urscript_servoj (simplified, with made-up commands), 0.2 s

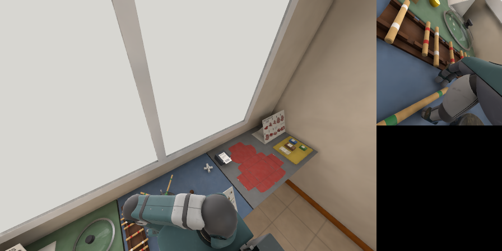R joints -52 105 98 -62 -15, 254 258 17, 14 -7 -99, 44 90 0, 57, tips 15 11 124, 24 83 125, 6 84 125. Torso joints 967. Base. Camera 13 133 1166, 65 -35 -67, -48 -88 0
servoj([-0.9072, 1.8404, 1.7164, -1.0753, -0.2549])
rq_move(103)
set_thumb([0.015, 0.011, 0.124])
set_index([0.024, 0.083, 0.125])
set_middle([0.006, 0.084, 0.125])
set_torso([0.967])
set_base([0.000, 0.000, 0.0000])

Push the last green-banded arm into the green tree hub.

servoj([-0.9022, 1.8417, 1.7188, -1.0777, -0.2404])
rq_move(114)
set_thumb([0.015, 0.014, 0.124])
set_index([0.024, 0.082, 0.125])
set_middle([0.006, 0.082, 0.125])
set_base([0.000, 0.000, -0.0001])
